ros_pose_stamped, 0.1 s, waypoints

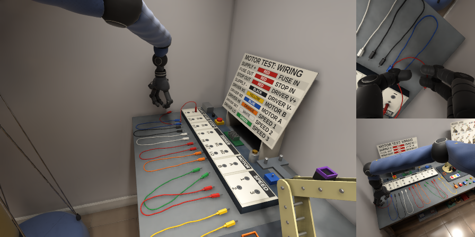R 831 93 99, 1 4 -100, -39 92 3, 16, tips 0 -20 158, 15 19 160, -15 19 159. Base. Camera 543 -840 538, 34 81 -47, 92 -39 0
pose: {position: {x: 0.8314, y: 0.0932, z: 0.0989}, orientation: {x: -0.200, y: 0.980, z: 0.017, w: 0.008}}
gripper: {position: 0.0163}
thumb: {thumb_x: 0.0000, thumb_y: -0.0196, thumb_z: 0.1582}
index: {index_x: 0.0152, index_y: 0.0193, index_z: 0.1599}
middle: {middle_x: -0.0152, middle_y: 0.0192, middle_z: 0.1595}
base: {forward: 0.0000, left: 0.0000, turn_left: 0.000}

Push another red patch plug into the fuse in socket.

pose: {position: {x: 0.8287, y: 0.1131, z: 0.0728}, orientation: {x: -0.382, y: 0.924, z: 0.015, w: 0.006}}
gripper: {position: 0.0098}
thumb: {thumb_x: 0.0000, thumb_y: -0.0155, thumb_z: 0.1561}
index: {index_x: 0.0152, index_y: 0.0155, index_z: 0.1588}
middle: {middle_x: -0.0152, middle_y: 0.0153, middle_z: 0.1584}
base: {forward: -0.0001, left: 0.0000, turn_left: 0.000}
